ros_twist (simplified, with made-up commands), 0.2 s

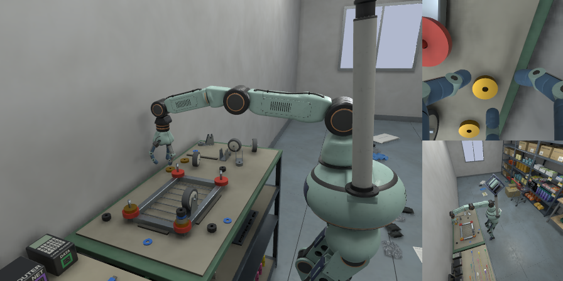R 716 37 78, 6 0 -100, 95 -32 6, 59, tips 0 -37 146, 33 19 146, -33 19 147. Base. Camera 17 1058 607, 38 -86 -34, -92 -39 -4

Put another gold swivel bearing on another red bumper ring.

twist: {linear: {x: 0.000, y: 0.000, z: 0.000}, angular: {x: 0.00, y: 0.00, z: 0.00}}
gripper: {position: 0.060}
thumb: {thumb_x: 0.000, thumb_y: 0.000, thumb_z: 0.000}
index: {index_x: 0.000, index_y: 0.000, index_z: 0.000}
middle: {middle_x: 0.000, middle_y: 0.000, middle_z: 0.000}
cmd_vel: {linear: {x: -0.009, y: -0.114}, angular: {z: 0.00}}
